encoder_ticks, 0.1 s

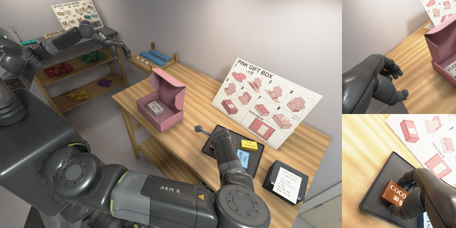R joints 102 72 -123 101 60 -36 47, 503 -399 843, 0 0 -100, 100 1 0, 43, tips 16 19 124, 21 77 125, 4 77 125, -12 77 122, -27 76 109. L joints 89 59 -69 92 91 -61 10, 564 253 1067, 6 -22 -97, -89 42 -15, 34, tips 15 -22 125, 21 -72 126, 4 -71 125, -13 -72 122, -28 -74 109. Torso joints 276. Base. Camera 12 -473 1530, 56 41 -72, 58 -81 0
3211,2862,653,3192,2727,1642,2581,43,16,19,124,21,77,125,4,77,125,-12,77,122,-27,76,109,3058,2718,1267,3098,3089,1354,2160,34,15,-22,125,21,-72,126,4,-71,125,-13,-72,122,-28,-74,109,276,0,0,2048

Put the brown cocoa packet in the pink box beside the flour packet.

3247,2877,670,3215,2764,1596,2549,28,16,36,121,21,67,124,5,71,124,-12,75,121,-27,73,109,3058,2718,1268,3099,3089,1354,2160,34,15,-22,124,21,-72,125,3,-72,125,-12,-71,122,-28,-74,109,276,0,0,2048
